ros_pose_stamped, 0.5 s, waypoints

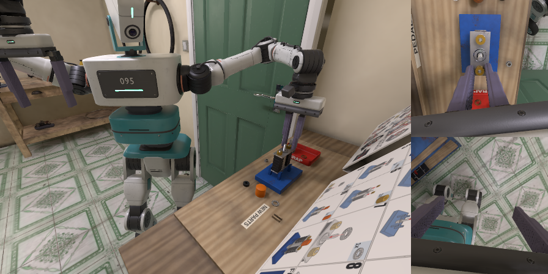R 304 -166 1158, 0 0 -100, 0 -100 0, 128. L 228 553 983, 0 0 -100, -61 -79 0, 20. Camera 784 307 1309, -88 -6 -48, -5 100 -2
right_pose: {position: {x: 0.3043, y: -0.1656, z: 1.1576}, orientation: {x: -1.000, y: 0.001, z: 0.002, w: 0.002}}
right_gripper: {position: 0.1280}
left_pose: {position: {x: 0.2278, y: 0.5534, z: 0.9834}, orientation: {x: 0.947, y: -0.323, z: -0.001, w: 0.001}}
left_gripper: {position: 0.0205}

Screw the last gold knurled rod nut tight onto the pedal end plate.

right_pose: {position: {x: 0.3051, y: -0.1659, z: 1.1577}, orientation: {x: -1.000, y: 0.009, z: 0.001, w: 0.002}}
left_pose: {position: {x: 0.2281, y: 0.5535, z: 0.9830}, orientation: {x: 0.835, y: -0.550, z: -0.002, w: 0.000}}
left_gripper: {position: 0.0005}
